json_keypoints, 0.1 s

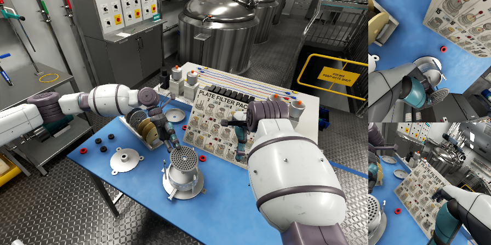R 757 -431 250, 1 -1 -100, 94 35 0, 119, tips 21 -28 143, 30 144 145, 6 145 146. L 661 -225 179, -52 -85 0, 0 0 100, 0, tips 22 -49 153, 29 -68 154, 6 -66 154. Base. Camera 243 -471 773, 65 34 -68, 48 -88 2
{"right": {"points": [755.8, -430.0, 370.2, 691.7, -455.9, 250.0, 821.6, -406.7, 250.4], "thumb": [21.5, -27.6, 143.4], "index": [30.3, 143.8, 144.6], "middle": [5.9, 144.5, 146.0]}, "left": {"points": [723.6, -122.8, 179.5, 661.0, -225.2, 189.5, 661.0, -225.2, 169.5], "thumb": [21.6, -48.8, 153.5], "index": [29.3, -67.8, 154.4], "middle": [5.7, -66.3, 154.5]}, "base": [0.0, 0.0, 0.000]}

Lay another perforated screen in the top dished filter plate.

{"right": {"points": [755.6, -429.8, 370.4, 691.5, -455.8, 250.2, 821.5, -406.5, 250.6], "thumb": [20.9, -27.8, 143.7], "index": [30.3, 144.6, 144.1], "middle": [5.9, 144.5, 146.1]}, "left": {"points": [723.6, -122.8, 172.2, 661.0, -225.2, 182.5, 661.0, -225.2, 162.5], "thumb": [21.6, -65.8, 147.5], "index": [29.0, -57.4, 150.4], "middle": [6.7, -59.3, 150.5]}}
